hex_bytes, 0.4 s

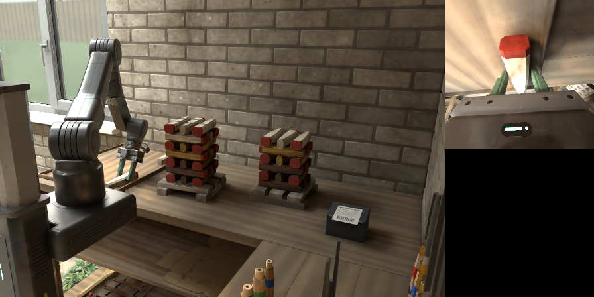R -414 591 1527, -22 88 -42, 88 -1 -48, 47. Base. Camera 625, 0 29 96, 100 -1 0

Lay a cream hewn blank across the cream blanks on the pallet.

8018048468057F27FC922800800800
